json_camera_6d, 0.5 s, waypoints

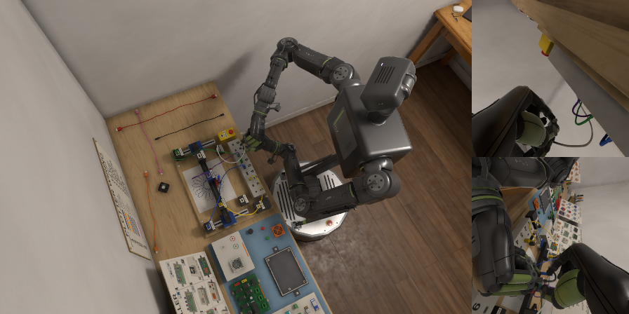R 39 -58 1391, -67 52 53, 33 84 -42, 9, tips 15 30 124, 15 64 125, 6 44 74, -10 40 66, -22 39 59. L 36 -46 1419, -71 28 -64, 56 78 -27, 0, tips 15 -38 124, 16 -58 125, 7 -45 63, -10 -41 56, -22 -42 51. Base. Camera 1424, 3 -38 -92
{"right": {"position": [0.039, -0.058, 1.391], "rotation": [0.667, 0.106, 0.737, 0.331, 0.845, -0.421], "gripper": 0.009, "thumb": [0.015, 0.030, 0.124], "index": [0.015, 0.064, 0.125], "middle": [0.006, 0.044, 0.074], "ring": [-0.010, 0.040, 0.066], "little": [-0.022, 0.039, 0.059]}, "left": {"position": [0.036, -0.046, 1.419], "rotation": [-0.428, 0.553, 0.715, 0.557, 0.784, -0.274], "gripper": 0.000, "thumb": [0.015, -0.038, 0.124], "index": [0.016, -0.058, 0.125], "middle": [0.007, -0.045, 0.063], "ring": [-0.010, -0.041, 0.056], "little": [-0.022, -0.042, 0.051]}, "base": [0.000, 0.000, 0.000]}

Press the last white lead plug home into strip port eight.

{"right": {"position": [0.038, -0.056, 1.390], "rotation": [0.765, 0.267, 0.586, 0.024, 0.898, -0.440], "gripper": 0.009, "thumb": [0.015, 0.030, 0.124], "index": [0.015, 0.064, 0.125], "middle": [0.006, 0.044, 0.073], "ring": [-0.010, 0.040, 0.066], "little": [-0.021, 0.039, 0.059]}, "left": {"position": [0.035, -0.047, 1.419], "rotation": [-0.394, 0.600, 0.696, 0.656, 0.714, -0.245], "gripper": 0.000, "thumb": [0.017, -0.051, 0.119], "index": [0.018, -0.045, 0.120], "middle": [0.007, -0.045, 0.062], "ring": [-0.010, -0.042, 0.056], "little": [-0.021, -0.041, 0.051]}, "base": [0.000, 0.000, 0.000]}
